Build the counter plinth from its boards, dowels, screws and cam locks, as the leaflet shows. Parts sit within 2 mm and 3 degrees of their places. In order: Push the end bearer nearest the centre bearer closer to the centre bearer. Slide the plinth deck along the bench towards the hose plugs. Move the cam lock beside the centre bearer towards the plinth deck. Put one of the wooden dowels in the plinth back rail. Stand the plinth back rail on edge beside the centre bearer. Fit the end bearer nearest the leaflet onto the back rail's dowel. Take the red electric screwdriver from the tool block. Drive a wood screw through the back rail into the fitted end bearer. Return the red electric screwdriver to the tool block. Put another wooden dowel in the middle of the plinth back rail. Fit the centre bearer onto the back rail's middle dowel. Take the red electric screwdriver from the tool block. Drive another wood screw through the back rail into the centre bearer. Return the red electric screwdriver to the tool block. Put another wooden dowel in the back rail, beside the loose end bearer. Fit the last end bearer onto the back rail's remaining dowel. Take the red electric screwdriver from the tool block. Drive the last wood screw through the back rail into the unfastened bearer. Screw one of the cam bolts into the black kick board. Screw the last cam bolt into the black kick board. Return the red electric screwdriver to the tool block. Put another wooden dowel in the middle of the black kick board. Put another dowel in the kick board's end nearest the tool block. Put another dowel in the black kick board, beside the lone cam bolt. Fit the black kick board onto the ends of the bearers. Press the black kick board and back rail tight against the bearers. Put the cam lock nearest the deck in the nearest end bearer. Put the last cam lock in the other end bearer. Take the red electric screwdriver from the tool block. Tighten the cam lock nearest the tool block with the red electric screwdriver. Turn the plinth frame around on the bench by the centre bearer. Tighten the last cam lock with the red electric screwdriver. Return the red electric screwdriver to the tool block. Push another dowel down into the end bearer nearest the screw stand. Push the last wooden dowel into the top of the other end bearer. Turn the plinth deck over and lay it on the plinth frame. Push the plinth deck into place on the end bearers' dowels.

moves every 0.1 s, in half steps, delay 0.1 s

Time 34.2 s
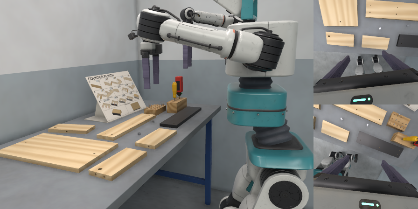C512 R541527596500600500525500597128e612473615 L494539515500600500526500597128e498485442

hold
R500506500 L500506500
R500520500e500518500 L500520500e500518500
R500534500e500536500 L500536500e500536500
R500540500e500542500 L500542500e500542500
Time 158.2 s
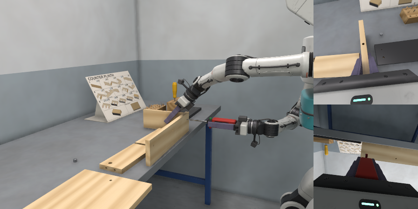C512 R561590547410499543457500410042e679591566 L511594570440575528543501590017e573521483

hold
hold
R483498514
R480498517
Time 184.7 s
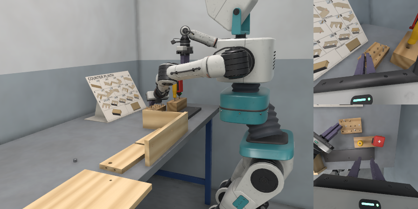C512 R545544666499600498562502579036e615505660 L489587654472550582595501532006e512529528

R482498391494496503500 L499426462486492489500
R482500391494496503500 L502434439480490483500
R482500391494498503500 L505450419476490479500
R482500391494498503500 L506474404475488477500
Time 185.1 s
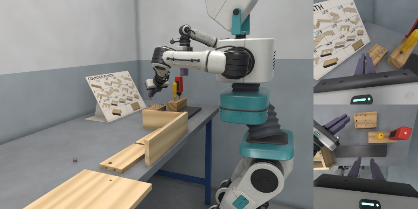C512 R541544640497600495560506580036e611504660 L489571642473563573592494540006e505507520

R482500394494496503500 L506494393473488476500
R482500394493496501500e459486490 L505504388473488476500
R482500394492496503500e458486489 L505506388472488477500
R483498392494496503500e452486486 L505508388473488479500
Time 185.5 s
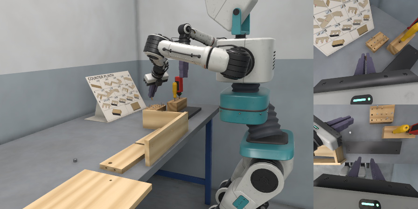C512 R537544616495599491557510581036e602502657 L490570618479580556586488550006e499498507

R483500392494496503500e448484481 L505508388475488477500
R482500394494496503500 L506506387473486476500
R481500395494496503500 L506506387472486477500
R482498394494496503500 L508506388473488479500
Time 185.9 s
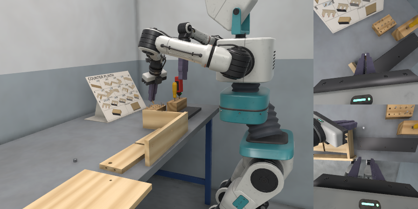C512 R534544595494599488555513583036e592499654 L491571596487590541579484559006e496495497

R485500394494496503500 L506504387475488477500
R483500395496498504500 L506504387473486476500
R482500394496498504500e439480450 L508504388473486476500
R482500394494496503500e441480443 L508504388473488479500e497494449
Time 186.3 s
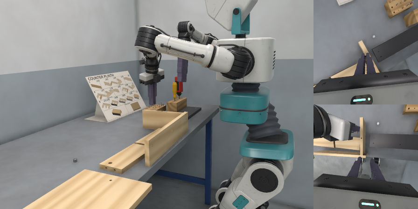C512 R530544572492599485553517583036e577496645 L493572572500597523570484570006e493494484

R482500394494496503500 L506504387473488479500e499498448
R482498394494496503500e441496435 L506504387472486477500e499502450
R482500394494496503500e442502430 L508512391473486476500e500508455
R482502394493496504500 L507526402473486476500
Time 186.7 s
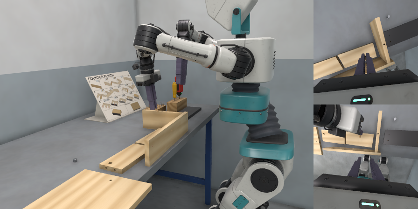C512 R527543548491598482550520584036e563492630 L495572547515599505560487579006e493493472

R482508397494496506500 L507544414472486477500
R483528404494496506500 L507564431472488477500
R486550412494496503500 L506580443473488479500
R489572432494496503500 L506590452475488477500
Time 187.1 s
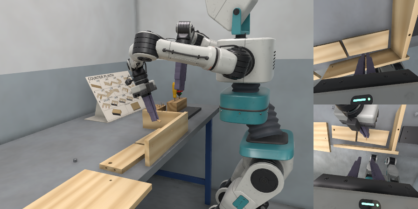C512 R523549523489597477546525585036e551494610 L497586528535592485549495587006e491502468

R492590455493496504500 L506588460477488480500e491550528
R494600469493496504500 L504554476486492489500
R497604477494496503500 L501518493
R497604480496496504500
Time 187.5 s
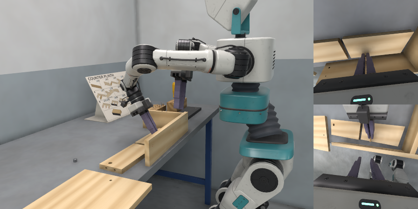C512 R522571515488596473543529585036e547505606 L498598523545586478544500590006e490510472

R497604480496496504500
R497602480496496504500
R496596482496498504500
R499558487
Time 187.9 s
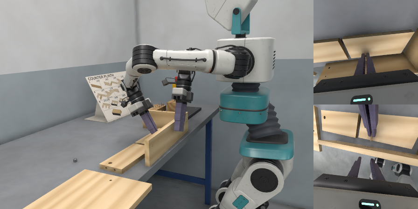C512 R521593511486594470540533585036e546518603 L498598523545587478544500590006e490510472

R500518497
R499500501500500500500
hold
hold
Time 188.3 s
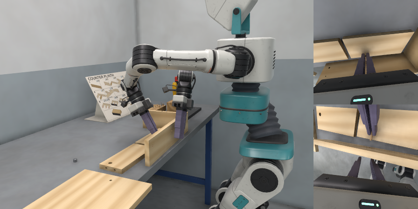C512 R521596510485594470540534585036e546519603 L498598523545587478544500590006e490510472

hold
hold
R499500501
hold
R499500501
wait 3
R493514504 L514504494
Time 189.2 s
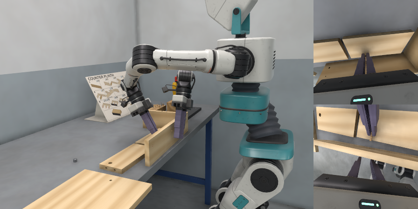C512 R521595510486594470540534585036e546519603 L498598523545587478544500590006e490510472

R486528508500498500500 L527508490500498500500
R484530510 L524508490
R486522511 L514504494
R489512508 L507500496
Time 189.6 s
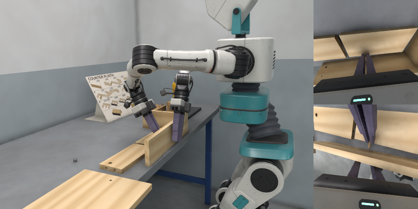C512 R518600512486594470540533586036e546522604 L502599521545587479543500590006e490510470

R489504506
hold
hold
hold
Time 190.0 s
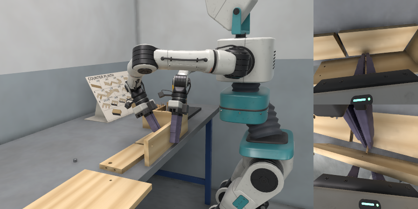C512 R516602513486594470540534585036e546522604 L503599521545587479543500590006e490510469

hold
L500498500
L500498500500498500500
L500498500
hold
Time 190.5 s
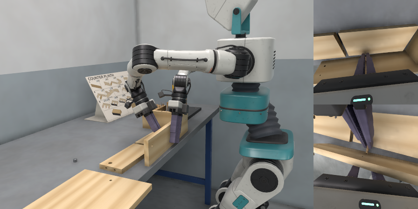C512 R516602513486594470540534585036e546522604 L503599521545587479542500591006e490510469

hold
L504500499
L507500496
R497500503 L507500496
R496500501 L507500496
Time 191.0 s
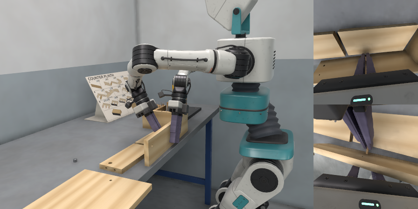C512 R516602513486594470540534585036e546522604 L504599520545587479542500591006e490509468

R494500503 L508500497
R494500503 L510498496
R493500504 L513498496
R490500504 L514498494
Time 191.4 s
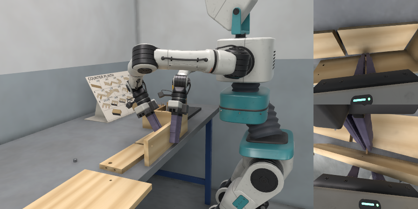C512 R516602513486594470540534585036e546522604 L505599520544587479542500591006e490509467

L514498494
hold
hold
R489500506 L514498494
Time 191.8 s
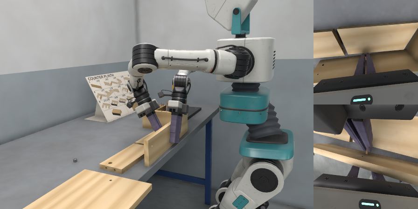C512 R516602513486594470540534585036e546522604 L505599520544588480542500591006e491509466

R487500507 L518498493
R484500507 L521498490
R483500508 L524498490
R482500510 L524498490
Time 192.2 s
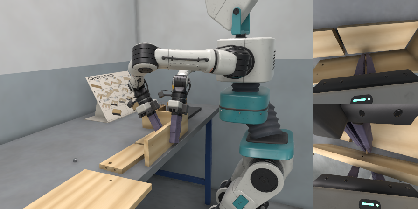C512 R516602513486594470540534585036e546522604 L506599519543588480542500591006e491509465

R480500511 L526500489
hold
L523500492
R483500508 L518500493
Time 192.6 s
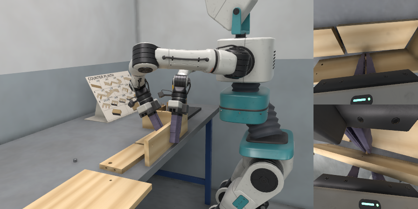C512 R516602513486594470540533586036e546522604 L506599519542589481542500591006e491508465

R489500506 L513500496
R494500503 L508500497
R499500501 L504500499497500494516
L503498500
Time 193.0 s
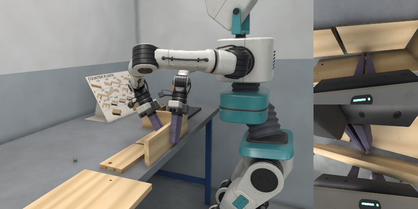C512 R516602513485594470540534585036e546522604 L507599519544587479542500591006e491509466

hold
R499500501
hold
hold
R501500501 L499500501
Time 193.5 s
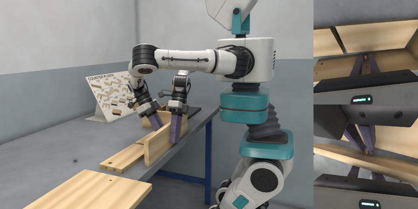C512 R516602513486594470540534585036e546522604 L507599519545587479542500591022e491509466

R506500497 L490498504
R511500494 L482494510
R516500493 L477492511
R513500493 L477492511
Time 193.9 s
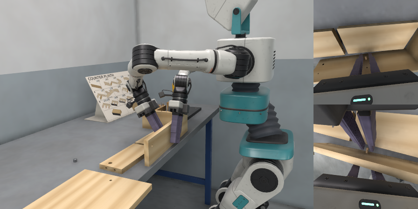C512 R518602512486594470539534586036e546522604 L504598520545587479542500591022e490509468

R507500496 L479494510e499496518
L482494510
L487494507
hold
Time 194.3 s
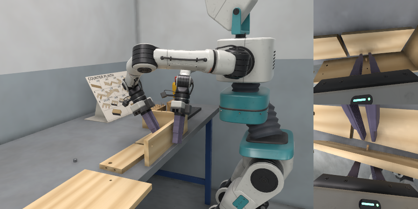C512 R519602512486594470539534586036e546522604 L500596522545587479542500591022e490509471

hold
hold
R500462500 L490484504
R500424500 L480464508
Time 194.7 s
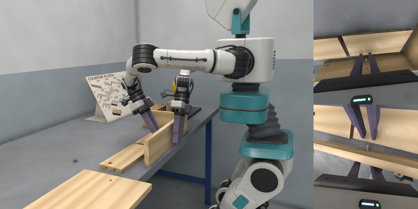C512 R519599512486594470539534586036e546521604 L499595523545587479542500591022e490508471

R500410500 L486440508
R503412503 L494422503
R508418520501502499500 L496420499499498501500e507458493
R514430542503506497500 L496430499499494501540e509460492
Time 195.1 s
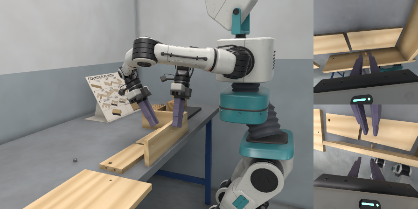C512 R520579514486594470540533585036e547510607 L496580524545587479541500591022e491501470

R522450571504510496500 L492458500497484506540
R529468592506512494500 L487484501497472511540
R532476601507512493500e544474578 L487500501496466513540
R534476602507512493500e549476575 L487504501496466513540
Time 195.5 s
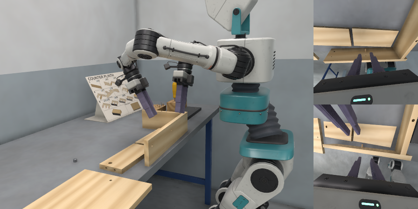C512 R525571529486596474547529583036e552506617 L494574524542589484527504596043e492497467

R534476602507514493500e553480571 L489506503496466513540
R534476602507514493500e559486571 L492508503496466513539
R534476602507514493500e562486562 L497512506497466511500
R534478602509514492500e566488561 L500512508497466511500
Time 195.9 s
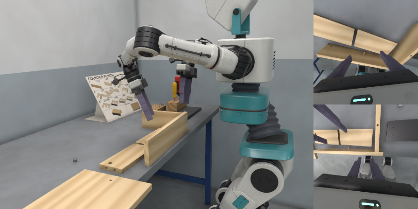C512 R533565555488597481558523578036e568500638 L492576525536593493497509600111e494495461

R532478603509514492500e570492557 L500514508496466513500
R532478603507512493500e576492551 L503514508496466513500
R534476602507512493500 L503514508496466513500
R535476601507514493500 L501514507496468513500
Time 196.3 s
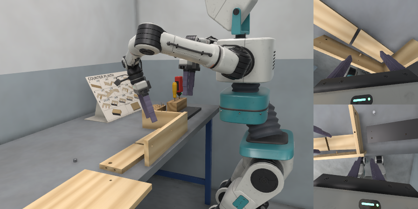C512 R539560574491599486565517574036e580499647 L493579526529596497473511596111e495494459

R534476602509514492500 L503514508496468513500
R532476603509514492500 L503514508496466513500
R532476601507514493500 L501514507497466514500
R532476601507514493500e575500519 L501516507497466514500
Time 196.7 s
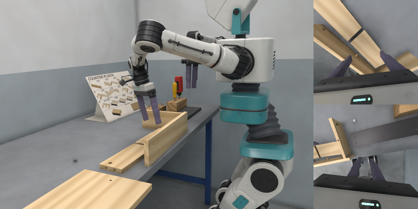C512 R546554597494599492573510567036e598500656 L493582528520598500449510585111e496492458

R534476602509514494500 L501514507497466511500e500498503
R534476602510512493500 L503514508497466511500e499504504
R534476602509512492500 L503514506496466513500e500498508
R529476595507512493500 L501512507496466513500
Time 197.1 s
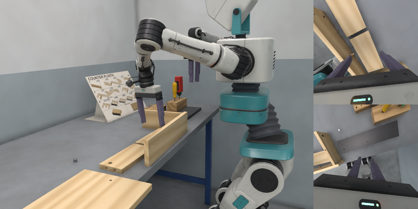C512 R554548622499600498581502559036e617502660 L494586530508600501426505567111e496490459

R518486558506508497500 L501514507496466513500
R506496520 L503514506497468511500e494508511
L501508501499480507500e494514503
Le497508500
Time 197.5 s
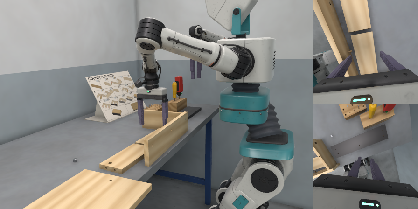C512 R557546629500600500583500556036e621502660 L494588531501600500413501550111e495490462

hold
hold
hold
hold
L500530500
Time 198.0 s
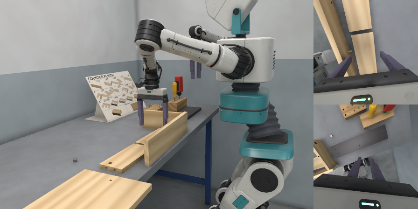C512 R557547629500600500583500556036e621502660 L494588531500600500413500549111e495491462

L500560500
L500564500
L500554500e490534513
L500544500e490542504
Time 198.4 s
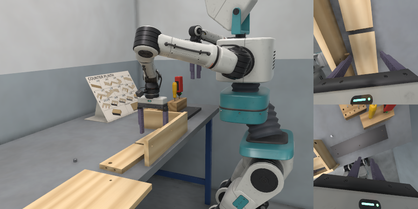C512 R557547629500600500583500556036e621502660 L494599531500600500413501549111e493496464

L500536500
L500520500
L500506500
hold
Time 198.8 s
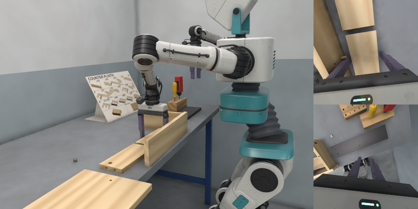C512 R557547629500600500583500556036e621502660 L494606531500600500413500549111e492502465

L500500500500500500460
L500500500500500500460
L500500500500500500460
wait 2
L500500500500500500490
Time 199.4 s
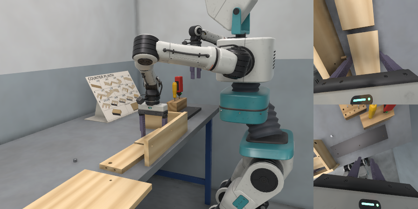C512 R557547629500600500583500556036e621502660 L494606531500600500413500549099e492502465

L500500500500500500490
L500500500500500500490
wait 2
R492500486499514490506 L500474500
R483500472496526482500 L500446500
R479500465496528479500 L496432499501504501500
R482502465496528479500e441474486 L494426494501508501500
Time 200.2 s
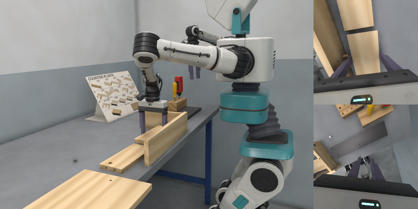C512 R554546625509600498589493546036e611499659 L494598531500600500413500549099e493498462

R482502465497530477500e445466481 L487416493507516504500
R480498463497530480500e449468480 L483410489513526507500
R480498463497528480500e453470479 L477406486514530509500
R480500466497528480500e453478479 L477406486514530509500
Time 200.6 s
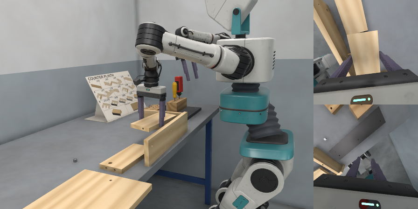C512 R550547617525597492594478525042e599492654 L491580528496600507422492562100e498492450

R479500465496530479500e452490480 L477406486514530509500
R480500463496530479500 L479408487514530509500
R480500463497528480500 L484416493514530509500
R478500463496528482500 L493426501514530509500
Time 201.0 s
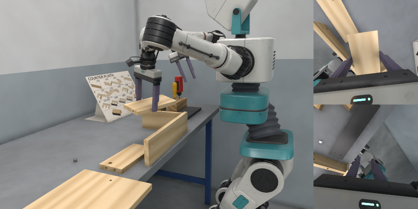C512 R546546610536592483593465507042e591491651 L487562526493598518437481575100e503491440

R478498463494530480500 L503444514516530510500
R478498463496530479500 L513462530516532510500e509498489
R478498463497528480500 L527482544514532509500e500496503
R478500463497528480500 L538498555516530507500e493502510
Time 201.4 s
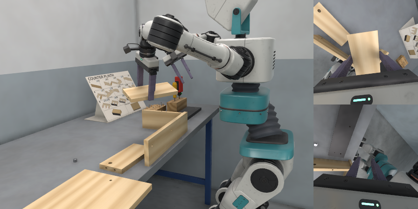C512 R541546602545585472586450488042e581492646 L487549529491595531458468585099e507491434

R478498463494528480500 L548514565516530507500e487502518
R476498462494530480500 L552524572516530507500e481502530
R476498462497530480500 L556530577514530509500e477502540
R476498462497530480500 L555528572514530509500e479500541
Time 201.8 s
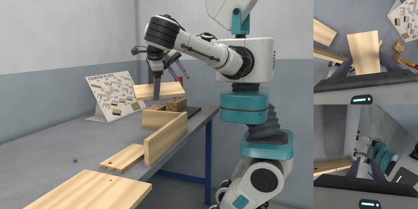C512 R536546594551576459572437472042e574494642 L496552543494590543481457588099e504491439

R476498462496528479500 L535516544510518504500
R475498463496528479500 L513504516
R473498462496530479500 L501500499501500499500
R473498462496530482500
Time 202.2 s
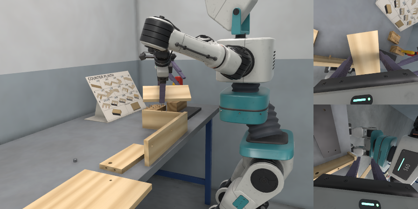C512 R531545585552566446553425460042e569497638 L504556553496587549495451587099e501491445

R475498463496530482500e487508493 L500498500
R475498463496530479500
R473498462496528479500
R472498463496528479500
